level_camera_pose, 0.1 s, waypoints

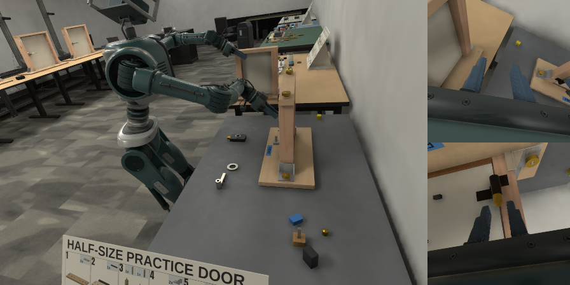R 217 487 1095, 71 67 -21, 27 1 96, 27. L 129 278 1450, 82 57 -4, -4 -1 -100, 39. Base. Camera 1378, -7 48 88, 99 14 0
R554622524571567479527501596027 L532569613582557496496499400039 B500500500

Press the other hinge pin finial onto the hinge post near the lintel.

R550614525571567479528501596026 L532569613582558496495500400039
